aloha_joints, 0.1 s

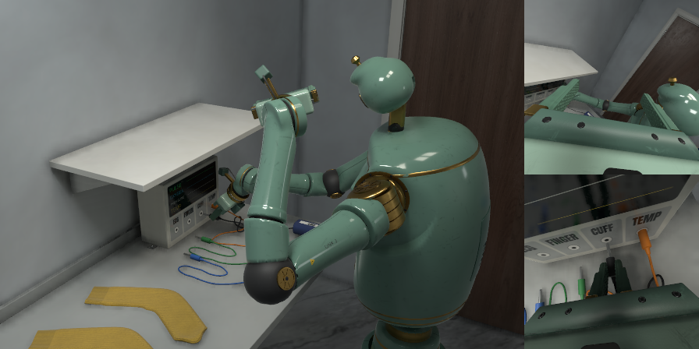R joints 54 16 -47 85 39 -96 -100, 657 -138 58, 64 -9 -76, -13 -99 0, 14. L joints 75 67 -1 133 -72 65 9, 310 170 561, 33 -94 -7, -90 -34 29, 110. Torso joints 286. Base. Camera -86 1271 868, 35 -85 -39, -93 -38 0
[1.304, 1.166, -0.018, 2.322, -1.261, 1.137, 0.159, 1.00, 0.945, 0.275, -0.828, 1.477, 0.689, -1.670, -1.749, 0.12, 0.286, 0.000, 0.000, 0.000]

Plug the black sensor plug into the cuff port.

[1.304, 1.166, -0.019, 2.322, -1.261, 1.137, 0.159, 1.00, 0.958, 0.271, -0.830, 1.452, 0.689, -1.650, -1.764, 0.00, 0.286, 0.000, 0.000, 0.000]
